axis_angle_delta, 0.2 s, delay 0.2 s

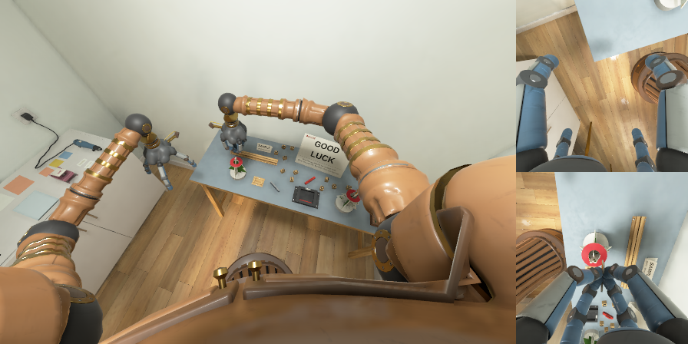R 715 -14 222, 2 -2 -100, 33 -94 2, 1, tips 0 -10 179, 12 2 178, 2 11 179, -10 -2 177. L 661 323 214, 0 0 -100, 0 -100 0, 195, tips 0 110 179, 110 0 179, 0 -110 179, -110 0 179. Camera 107 -11 936, 52 -10 -84, -19 -98 0

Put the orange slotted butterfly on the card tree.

right position: -0.2 0.1 -0.1; rotation: 0.73 -0.09 0.67 0.8; gripper: 0.0; thumb: 0.0 1.2 -0.7; index: -1.4 -0.8 -0.9; middle: -0.6 -1.5 -0.9; ring: 0.7 0.7 -0.4
left rotation: 0.64 -0.77 0.00 0.1
